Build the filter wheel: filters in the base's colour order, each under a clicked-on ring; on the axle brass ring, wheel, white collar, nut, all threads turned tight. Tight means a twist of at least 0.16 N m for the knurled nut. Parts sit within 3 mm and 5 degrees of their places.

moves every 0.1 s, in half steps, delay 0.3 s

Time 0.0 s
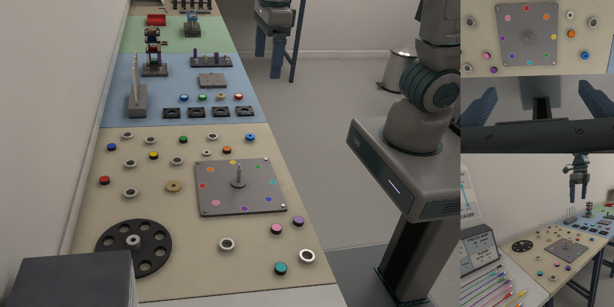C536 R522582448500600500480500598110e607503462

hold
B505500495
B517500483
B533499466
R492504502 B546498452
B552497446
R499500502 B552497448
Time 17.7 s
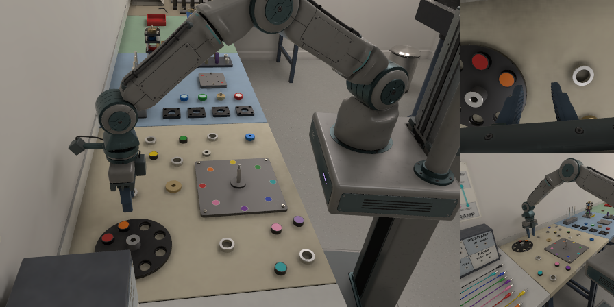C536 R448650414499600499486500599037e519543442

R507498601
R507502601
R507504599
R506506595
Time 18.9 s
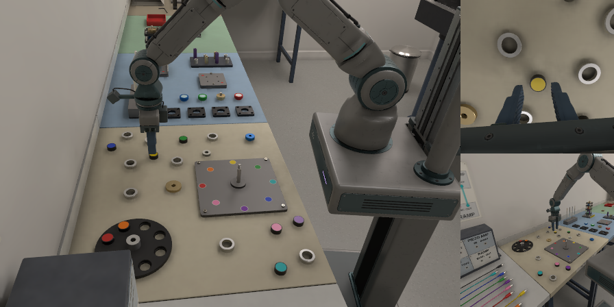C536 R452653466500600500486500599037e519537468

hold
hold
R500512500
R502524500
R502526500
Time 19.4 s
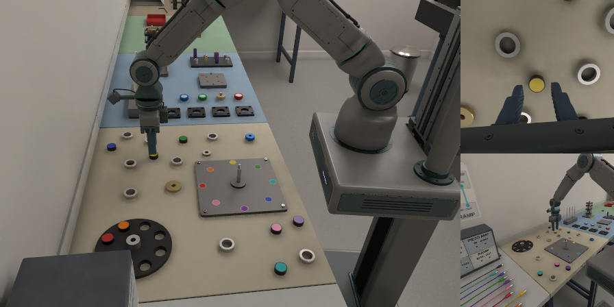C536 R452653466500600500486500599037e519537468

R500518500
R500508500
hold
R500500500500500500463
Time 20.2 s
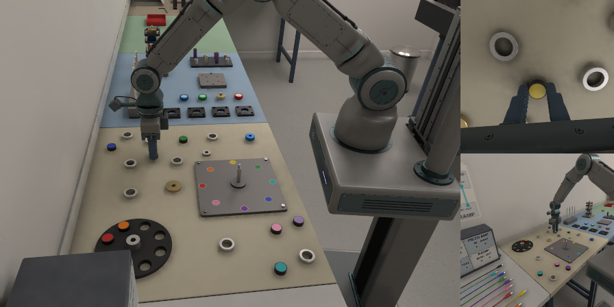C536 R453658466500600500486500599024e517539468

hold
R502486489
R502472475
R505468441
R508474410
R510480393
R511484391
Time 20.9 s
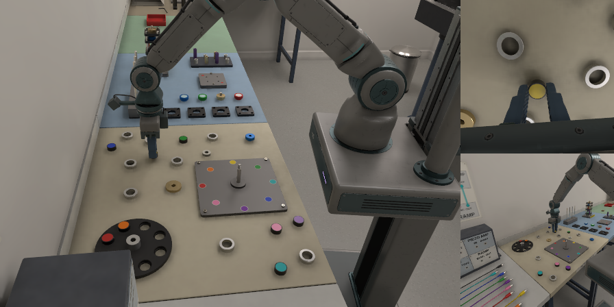C536 R453655464500600500486500599024e518538466

R510486393
R508490393
R510492391
R510496393
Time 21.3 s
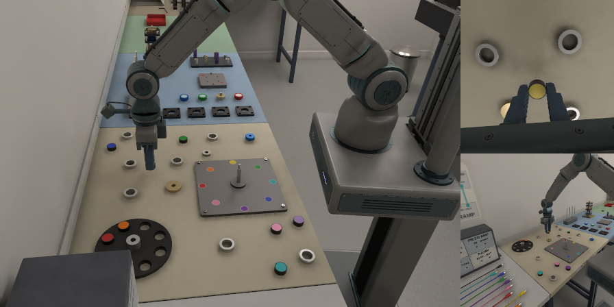C536 R455651442500600500486500599024e521535455

R508498395
R510502401
R508506420
R505508443
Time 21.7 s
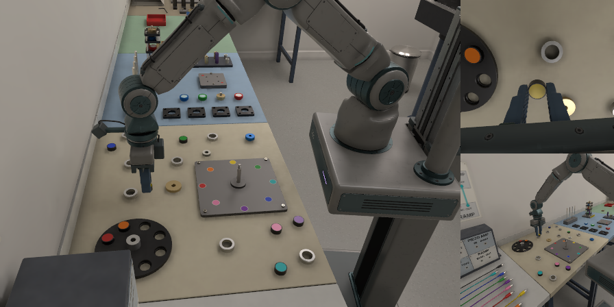C536 R456649419500600500486500599024e523537443

R503510469
R501506487
R500504498
hold
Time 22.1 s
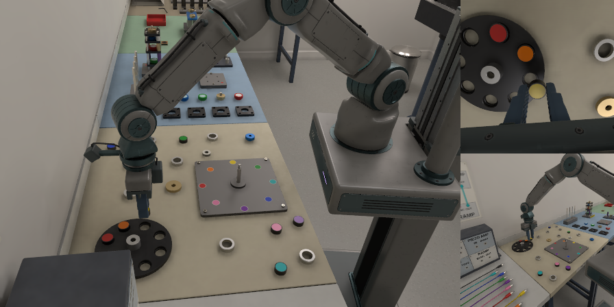C536 R458650401500600500486500599024e523541433

hold
hold
R500514502
R500526502
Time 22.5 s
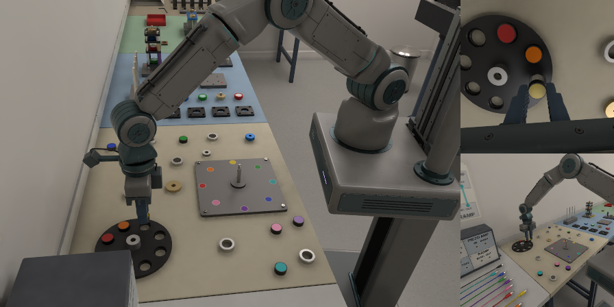C536 R458651399500600500486500599024e523542432

R500528500
R500522500
R500514500
R500508502
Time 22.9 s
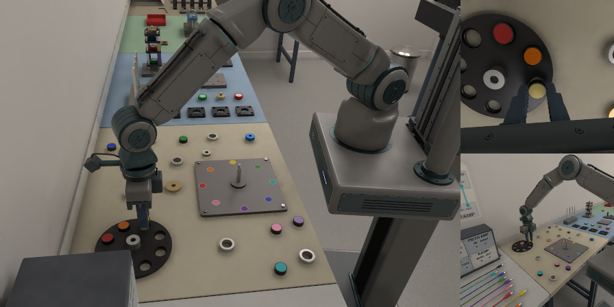C536 R458655399500600500486500599024e522544432

hold
R500504502501500498510
R500504502501500498506
R500502500
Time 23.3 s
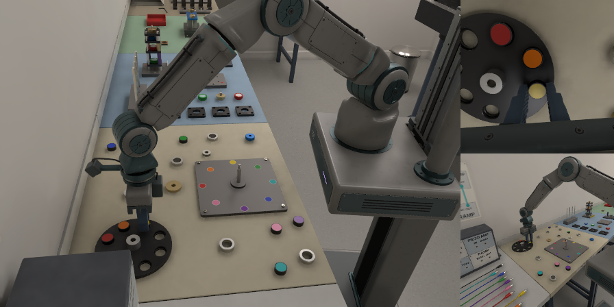C536 R458657399499600499486500599024e521545431

hold
hold
hold
hold
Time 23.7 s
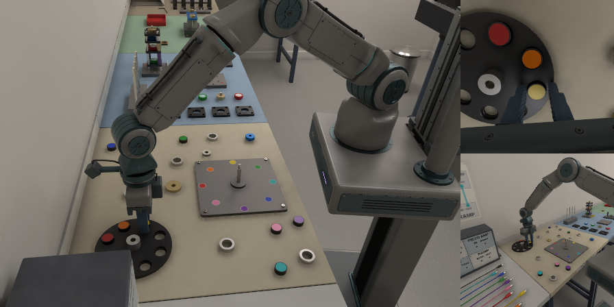C536 R458658399500600500486500599030e521546431

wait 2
R501480504
R503462514
R507460550
R512470586500500500507
R514480604
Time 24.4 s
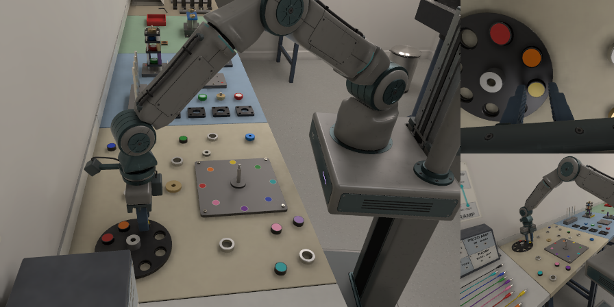C536 R458655400500600500486500599030e521545431

R517488607
R517494607
R515496609
R515498609
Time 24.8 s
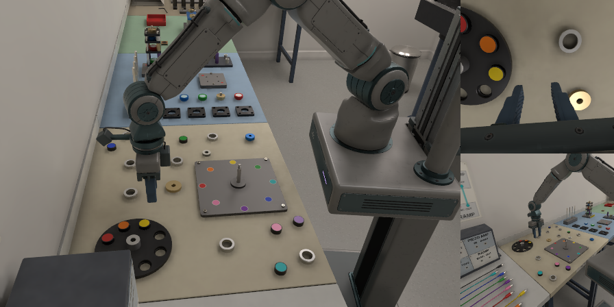C536 R461649421500600500486500599037e525534444

R515498607
R515500607
R515504607
R515506607
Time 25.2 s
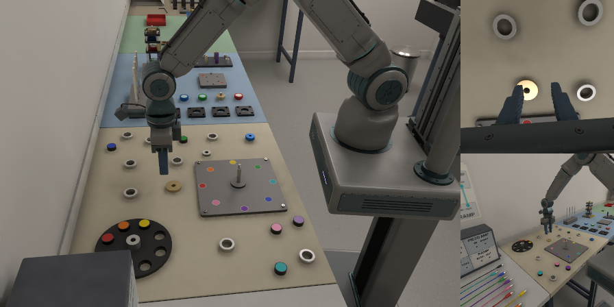C536 R465648442500600500486500599037e527530453

R515506607
R516508605
R514512597
R512514577
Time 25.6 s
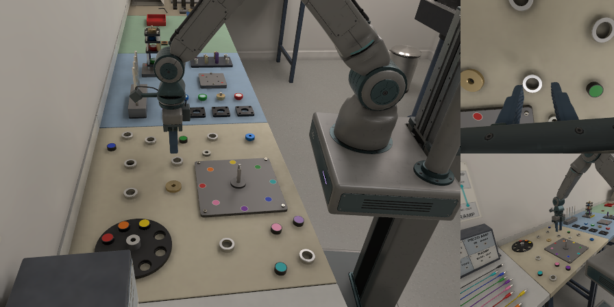C536 R468649466500600500486500599037e529527466

R509514555
R503512532
R501508514
hold
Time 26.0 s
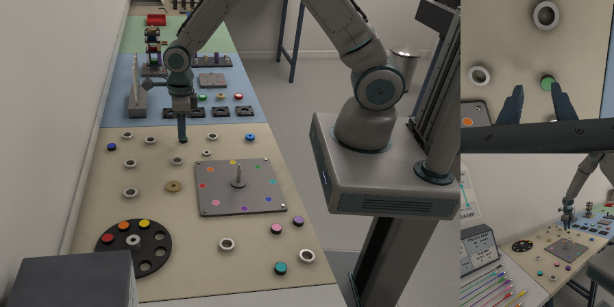C536 R471652485500600500486500599037e529527476

hold
hold
hold
R500514500
R500526500
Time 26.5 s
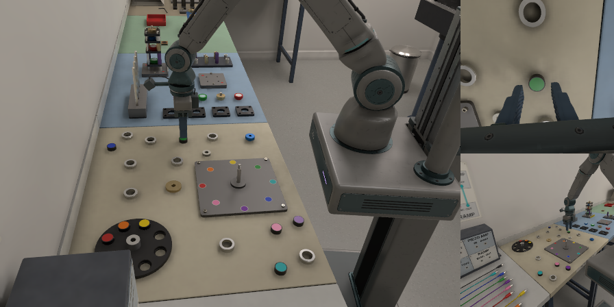C536 R471653488500600500486500599037e528528479

R500526500
R500518500
hold
hold
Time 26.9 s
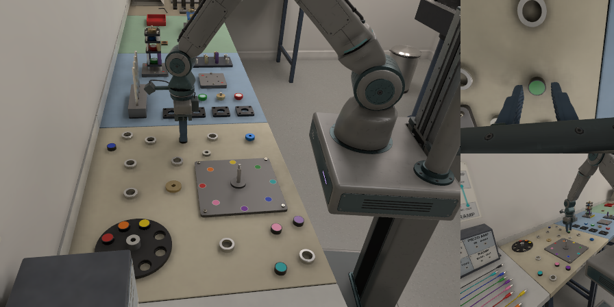C536 R471657488501600500486500599037e527530479

R500500500500500502463
hold
hold
hold
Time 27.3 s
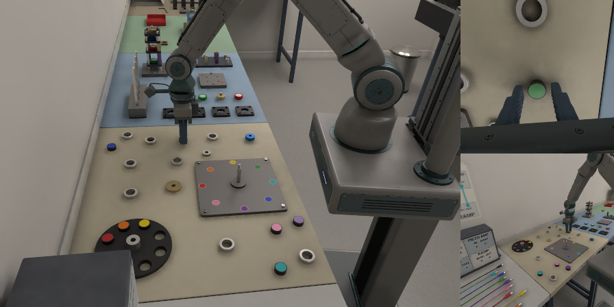C536 R471658488500600500486500599037e526531479

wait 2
R500484492
R499470480
R498466449
R496472421
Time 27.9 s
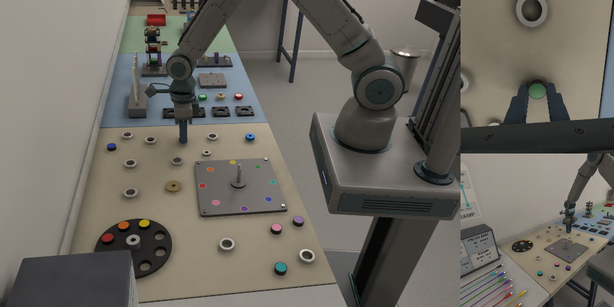C536 R471658487500600500486500599024e526530479

R496480402
R497484398
R497488398
R497490400
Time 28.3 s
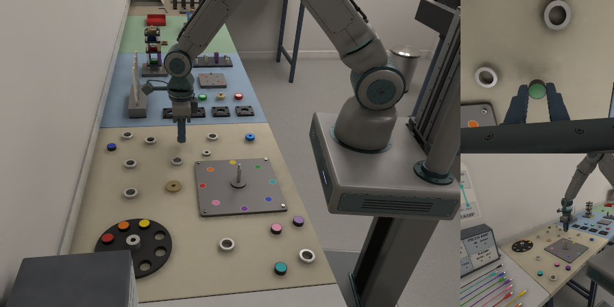C536 R471652477500600500486500599024e529527473

R497492398
R497494398
R497496398
R497496398
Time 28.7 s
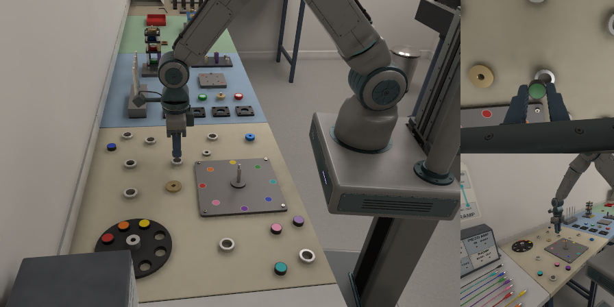C536 R470649455500600500486499599024e530526461

R497498398
R497500398
R497502398
R495502400
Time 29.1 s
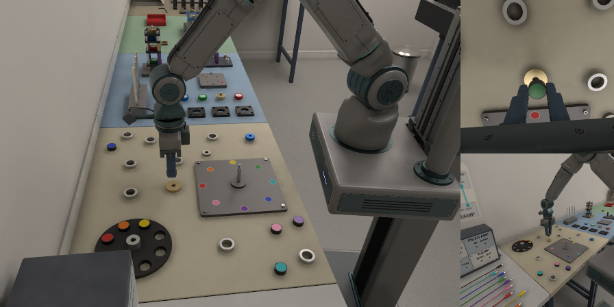C536 R469648432500600500486499599024e530528449

R496504404
R498506410
R498510429
R499512451
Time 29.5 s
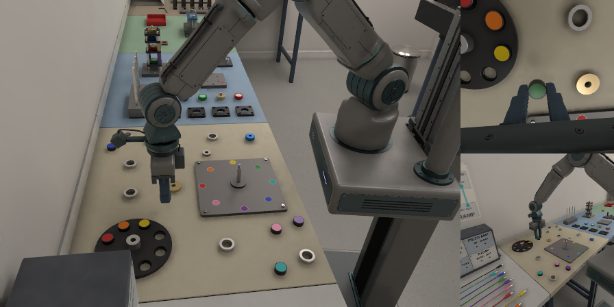C536 R468648410500600501486499599024e529532438

R498508474
R500506490498500499500
hold
R500500502500500500500
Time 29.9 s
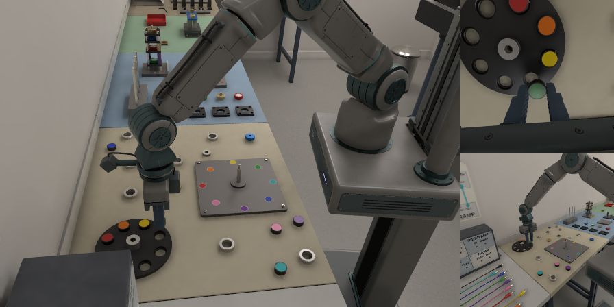C536 R467651393499600501486499599024e528539429

hold
hold
R499514502
R498528500
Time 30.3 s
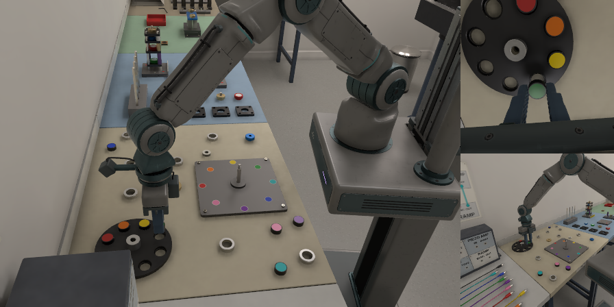C536 R467651393500600500486500599024e528539429

R500530500
R500522500
R500512500
R500508500
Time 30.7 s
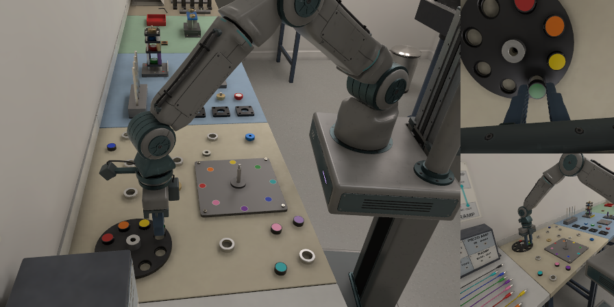C536 R467654393500600500486500599024e527541428

hold
R500504500500500500510
R500504500500500500506
hold
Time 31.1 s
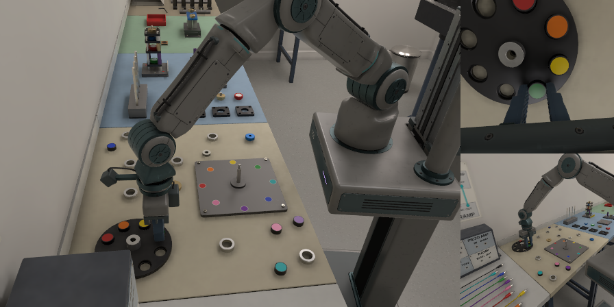C536 R467657393500600500486500599024e526542427

hold
hold
hold
R504480499
R514460497
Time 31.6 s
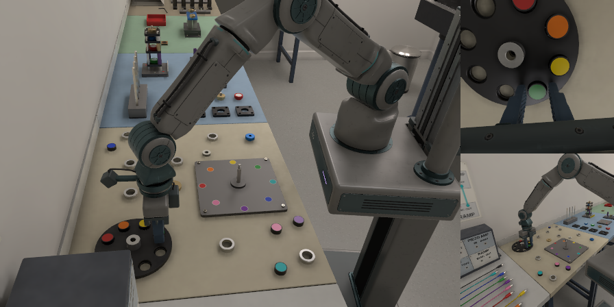C536 R467658393500600500486500599030e525542427

R548458487
R583466477500500500507
R601478468
R607488467
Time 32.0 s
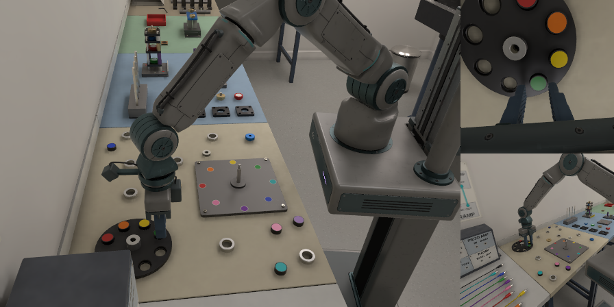C536 R469652392499600500486500599030e527540428

R608496469
R608498469
R606502469
R606506469
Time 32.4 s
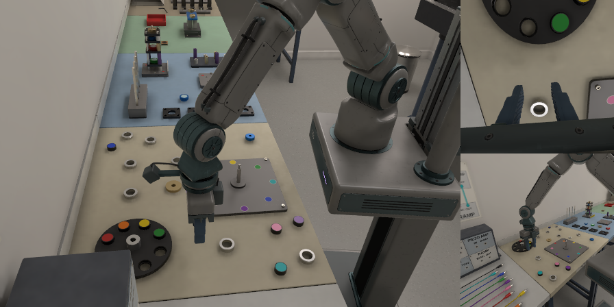C536 R495648384499600500486500599037e543527425

R604510470501500498500
R598512471
R579514476
R558516484
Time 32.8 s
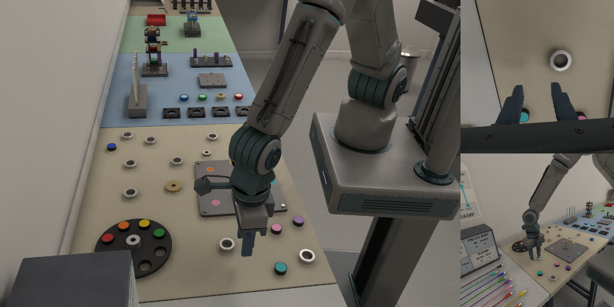C536 R515649378499600500486500599037e552524422

R531514493
R512510497
hold
hold
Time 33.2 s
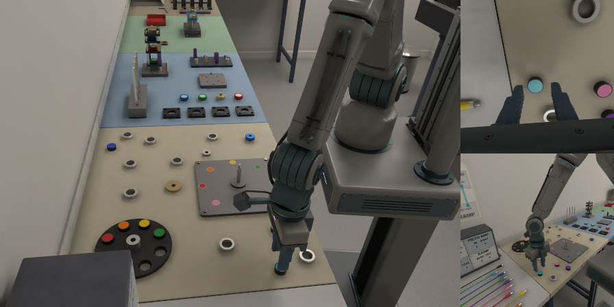C536 R530653374500600500486500599037e559523417

hold
R500512498
R500524498
R500524498
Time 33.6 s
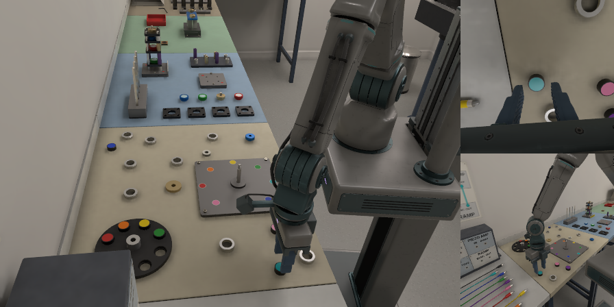C536 R531653373500600500486500599037e559523416

R500518500
hold
hold
R500500502500500500463
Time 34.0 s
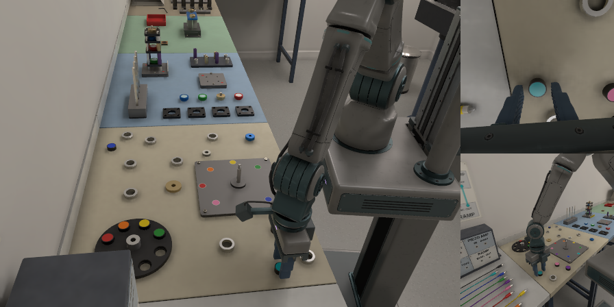C536 R531658373500600500486500599037e558526413

hold
hold
hold
hold
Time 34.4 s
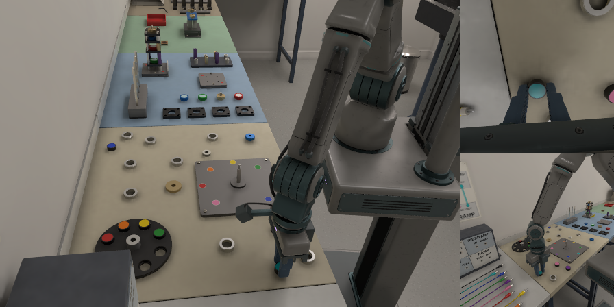C536 R531658373500600500486500599024e558526413

hold
R490486502
R478472503
R448470506
R418474511
R400480513
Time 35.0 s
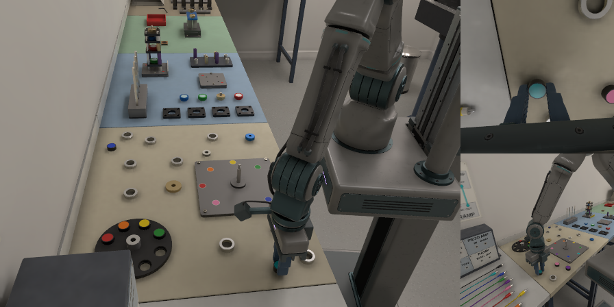C536 R530656373500600500486500599024e558525414

R396484514
R399486515
R399490515
R396492514
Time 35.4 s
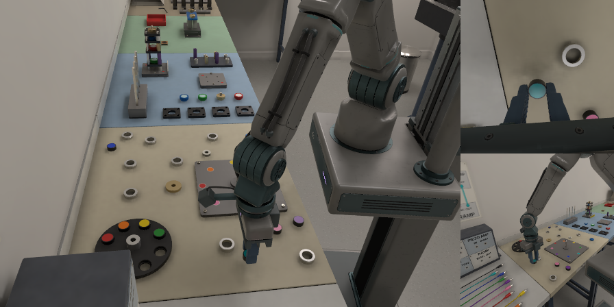C536 R509651376500600500486500599024e549527419

R396496514
R402498512
R411502513499500502500
R429506510
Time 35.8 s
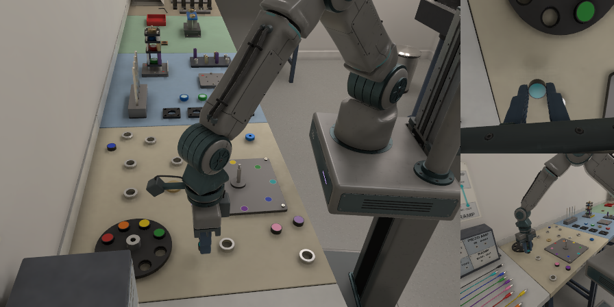C536 R489649379501600501486499599024e541531421

R448510508
R472510502
R490506500
R500502498
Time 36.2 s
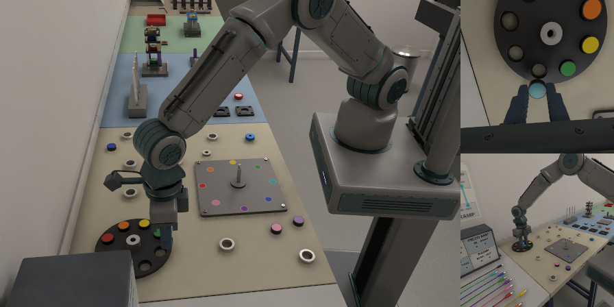C536 R470650382500600500486500599024e530541423

hold
R500500502
hold
hold
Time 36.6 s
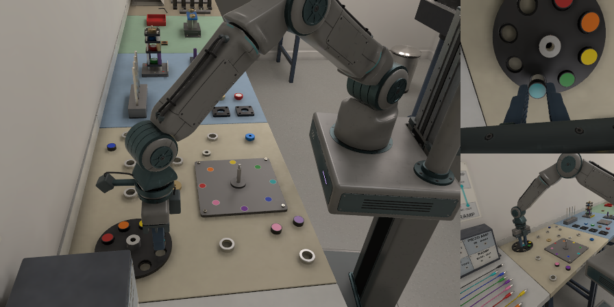C536 R469651382500600500486500599024e529542423

hold
R500514500
R500528500
R500530500
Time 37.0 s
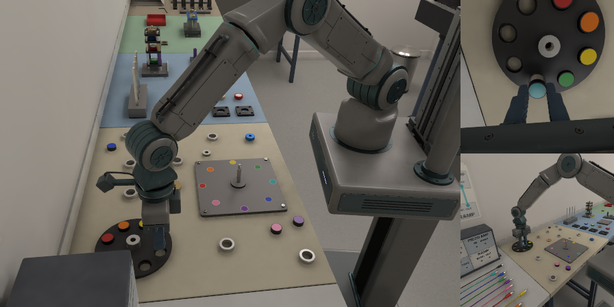C536 R469651382500600500486500599024e529542423

R500522500
R500512500
R500508500
hold
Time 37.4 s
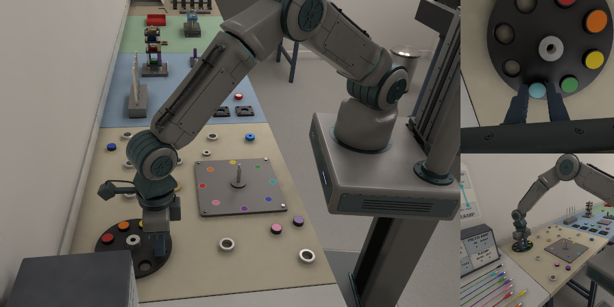C536 R469656382500600500486500599024e527544422

R500504500500500498510
R500504500500500498506
R500504500
hold
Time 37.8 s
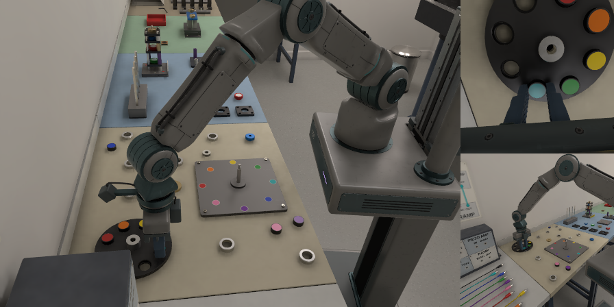C536 R469657382500600500486500599032e527545422

hold
hold
R497480505
R493460516
R476458547
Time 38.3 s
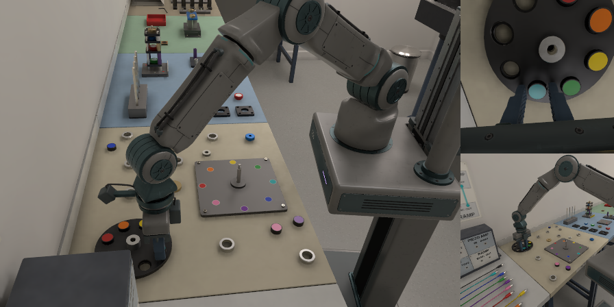C536 R469658382500600500486500599030e526545422

R459468579500500500507
R450478596
R449484598
R449490598
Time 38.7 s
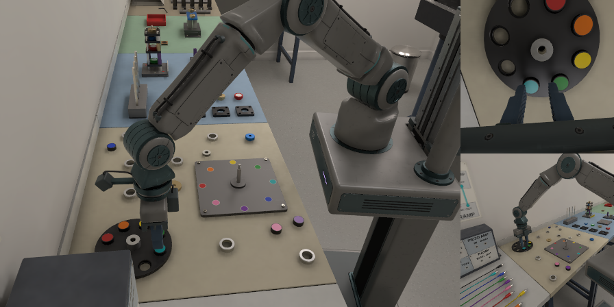C536 R466651389500600500486500599030e526541428

R447494599
R447496601
R447496601
R449496598
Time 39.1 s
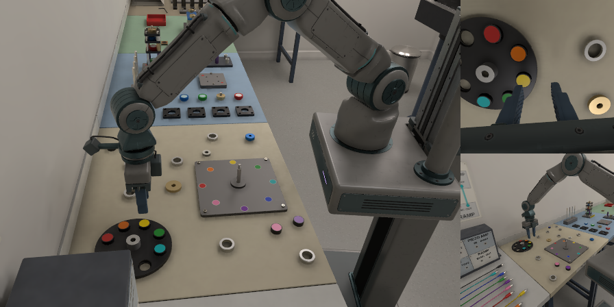C536 R456648408500600500486500599037e523540437

R449498598
R447502599500500502500
R447504601
R449506600
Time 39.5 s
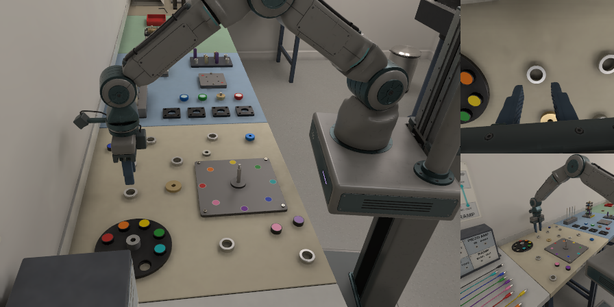C536 R443647432501600500486500599037e516543451

R449508598
R450512596
R453516589
R461518573
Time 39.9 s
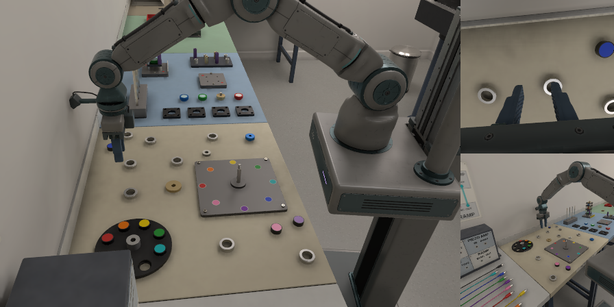C536 R432648454500600500486500599037e510551462

R473520551
R486516528
R494510510
R498504500
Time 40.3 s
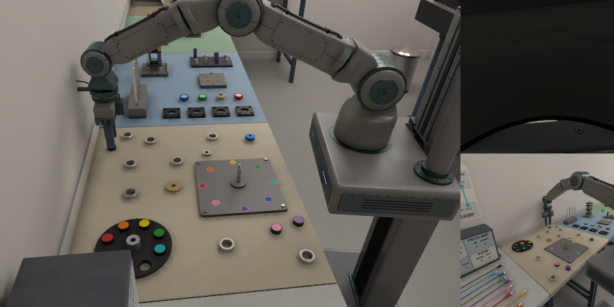C536 R424651471500600500486500599037e506560469

hold
R500500500
hold
R500502502
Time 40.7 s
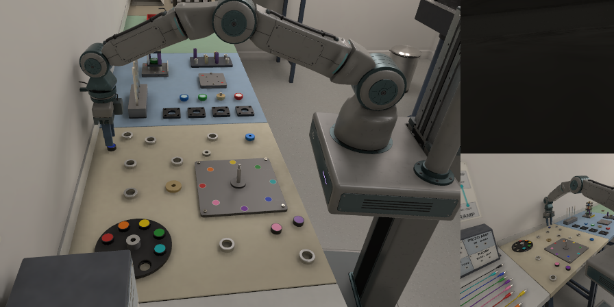C536 R422653474500600500486500599037e504564471

R500514502
R500524502
R500524500
R500518500
hold
